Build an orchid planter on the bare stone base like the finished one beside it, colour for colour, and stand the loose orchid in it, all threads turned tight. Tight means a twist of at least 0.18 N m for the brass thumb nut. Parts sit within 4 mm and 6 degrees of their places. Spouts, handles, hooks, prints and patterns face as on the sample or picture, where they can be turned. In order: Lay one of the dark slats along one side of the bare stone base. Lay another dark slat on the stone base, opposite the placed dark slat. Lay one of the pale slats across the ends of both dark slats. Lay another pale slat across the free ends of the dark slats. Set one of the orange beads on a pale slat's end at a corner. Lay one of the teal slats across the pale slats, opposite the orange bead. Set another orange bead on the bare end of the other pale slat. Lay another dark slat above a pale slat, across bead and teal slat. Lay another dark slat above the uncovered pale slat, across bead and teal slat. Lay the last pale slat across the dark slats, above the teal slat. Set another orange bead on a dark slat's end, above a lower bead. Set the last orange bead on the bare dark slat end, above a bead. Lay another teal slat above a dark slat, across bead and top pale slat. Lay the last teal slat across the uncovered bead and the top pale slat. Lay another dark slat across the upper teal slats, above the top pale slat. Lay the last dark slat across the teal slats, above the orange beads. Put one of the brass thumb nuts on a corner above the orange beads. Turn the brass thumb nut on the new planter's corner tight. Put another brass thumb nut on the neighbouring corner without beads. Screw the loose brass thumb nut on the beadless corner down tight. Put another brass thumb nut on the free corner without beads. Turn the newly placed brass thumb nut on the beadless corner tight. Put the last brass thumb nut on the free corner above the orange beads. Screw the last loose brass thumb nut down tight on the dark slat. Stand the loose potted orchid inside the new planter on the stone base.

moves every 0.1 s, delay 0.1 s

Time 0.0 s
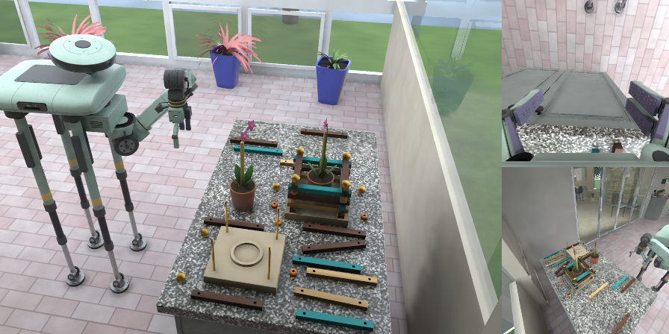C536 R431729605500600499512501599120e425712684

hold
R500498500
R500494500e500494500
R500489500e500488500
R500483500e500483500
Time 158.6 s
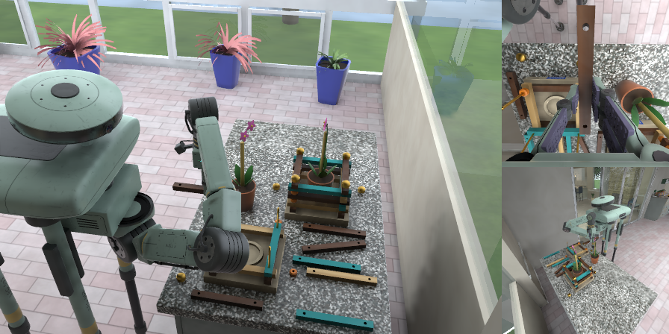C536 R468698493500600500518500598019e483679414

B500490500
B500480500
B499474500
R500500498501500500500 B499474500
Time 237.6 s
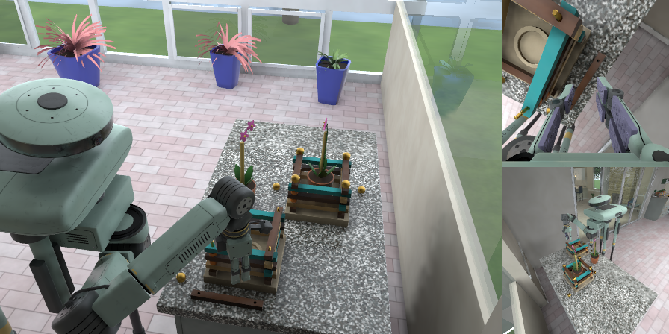C536 R490710427502600509527509404035e421681370

R486531502500526503500
R491523503500519502500e490506497
R494516502501514501500e498512495
R496510502501508501500e500510496
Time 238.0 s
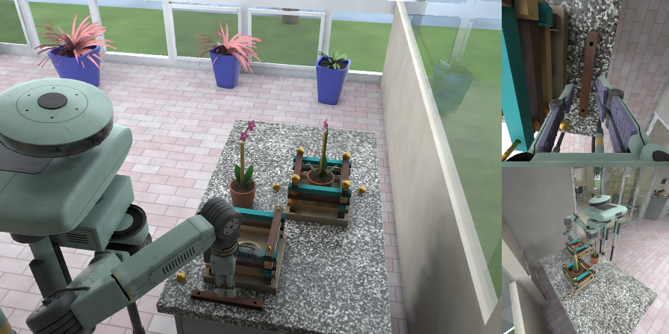C536 R484723427502600510489510401035e411682369

Re500503499
R500500501500501500500
R500499500
hold
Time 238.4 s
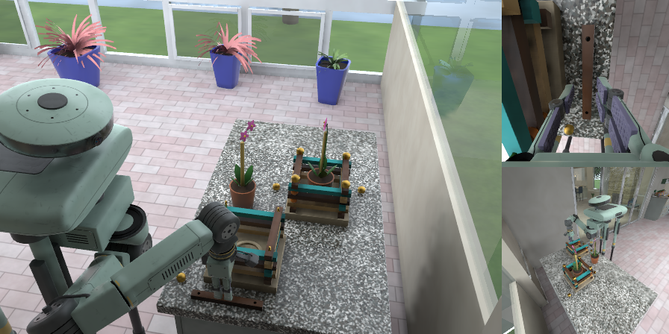C536 R483726428502599510481511402035e411684368

R500505500
R501515500
R501521500
R501521500
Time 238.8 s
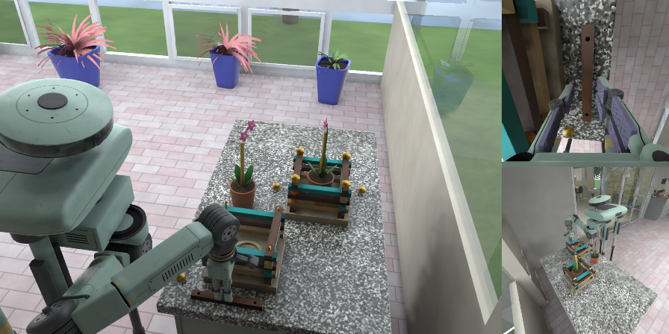C536 R483727428502599510481511402035e411685368

R501518500
R500513500
R500507500
hold
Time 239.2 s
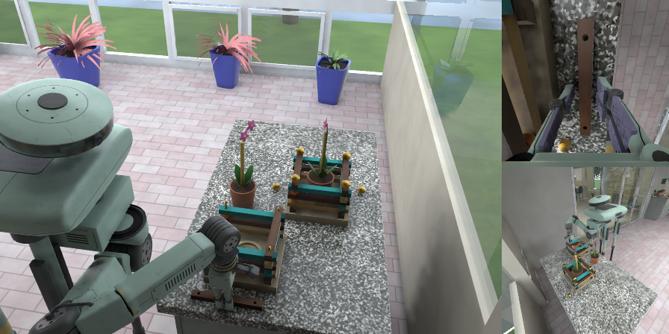C536 R483736428502599510481511402035e411688367

hold
R500500500
hold
R500500500500499500465
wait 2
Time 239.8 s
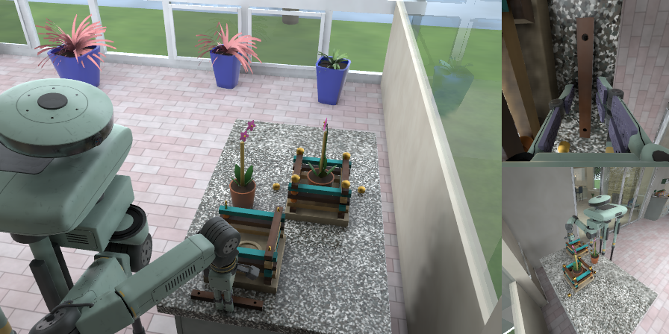C536 R483737428502599510481511402035e411688367

hold
hold
hold
hold
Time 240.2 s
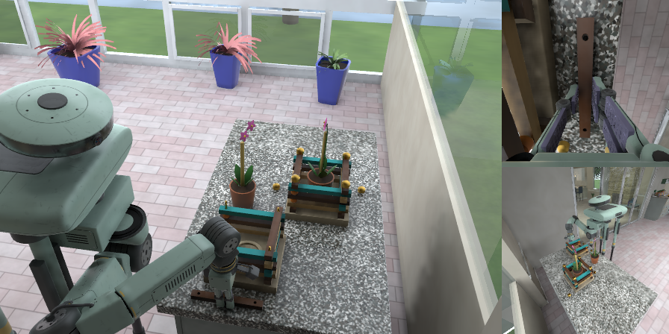C536 R483737428502599510482511402020e411688367

hold
R500496500
R500489500
R500478499
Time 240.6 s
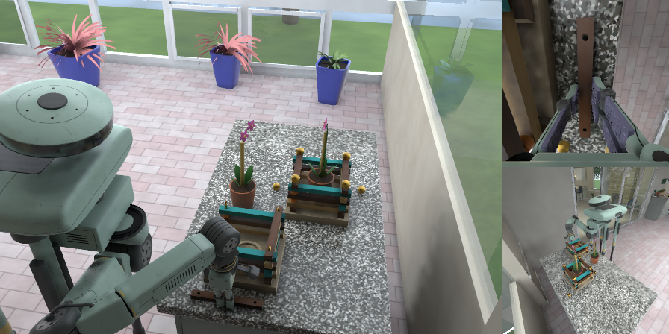C536 R483736428502599510482511402019e411688367

R499467499500499500500
R498459498500495500500
R497452498500490499500
R497449501499486499500
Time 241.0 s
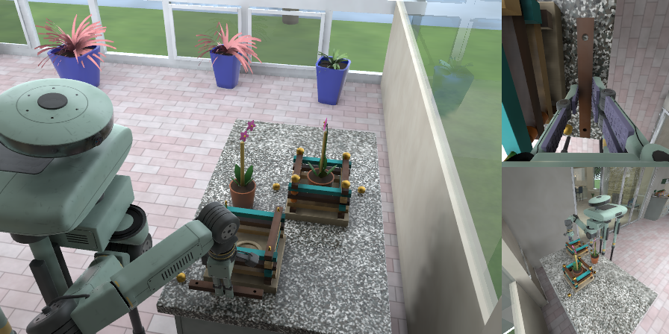C536 R483723427502599510485511402019e411684368

R497453506499483499500
R498462512500479498500
R499473517500476498500
R500483524497473498500
